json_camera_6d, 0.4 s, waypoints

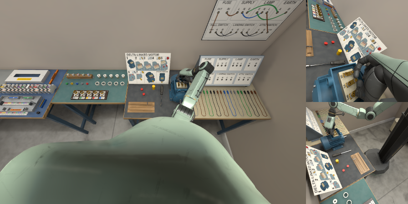R 248 -166 918, 2 50 86, -61 -68 41, 0, tips 13 47 128, 32 64 131, 8 53 91, -14 49 81. Base. Camera 914, 0 -48 -88
{"arm": {"position": [0.248, -0.166, 0.918], "rotation": [-0.791, 0.538, -0.293, -0.612, -0.676, 0.410], "gripper": 0.000, "thumb": [0.013, 0.047, 0.128], "index": [0.032, 0.064, 0.131], "middle": [0.008, 0.053, 0.091], "ring": [-0.014, 0.049, 0.081]}, "base": [0.000, 0.000, 0.000]}

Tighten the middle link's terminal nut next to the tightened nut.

{"arm": {"position": [0.248, -0.165, 0.919], "rotation": [-0.791, 0.537, -0.294, -0.612, -0.676, 0.410], "gripper": 0.000, "thumb": [0.022, 0.049, 0.127], "index": [0.026, 0.063, 0.129], "middle": [0.008, 0.053, 0.090], "ring": [-0.014, 0.049, 0.081]}, "base": [0.000, 0.000, 0.000]}
